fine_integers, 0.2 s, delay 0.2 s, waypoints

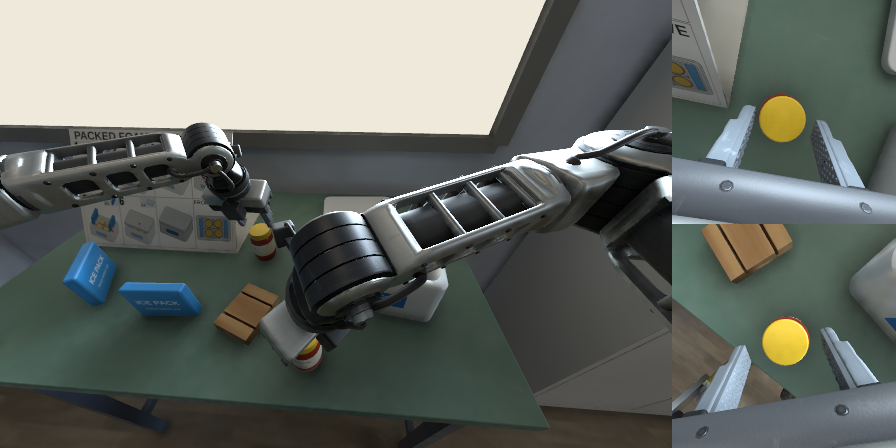R 276 67 115, 20 26 -94, 79 -62 0, 68. L 510 221 115, 36 0 -93, 0 -100 0, 54. Base. Camera 125 7 439, 77 6 -64, 8 -100 0
27640,6703,11502,-26597,-12953,-4552,6780,51027,22146,11501,-30876,22,-5679,5428,0,0,0

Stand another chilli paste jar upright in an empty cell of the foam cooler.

27741,6707,9730,-26596,-13050,-4497,6779,51026,22086,11567,-30946,71,-5727,5428,-2,-27,1
